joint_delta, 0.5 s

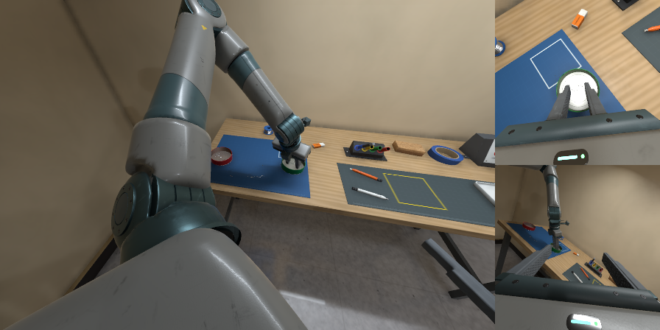R joints 28 23 -6 143 -104 69 -26, 477 -41 244, 36 93 -7, 87 -31 38, 128. L joints -45 130 18 132 53 -49 106, 550 392 22, 45 14 -88, 30 -95 0, 35. Torso joints 587. Camera 100 69 513, 40 60 -70, 83 -55 0

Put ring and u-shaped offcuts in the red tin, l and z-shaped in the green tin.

L499501500499501501499515
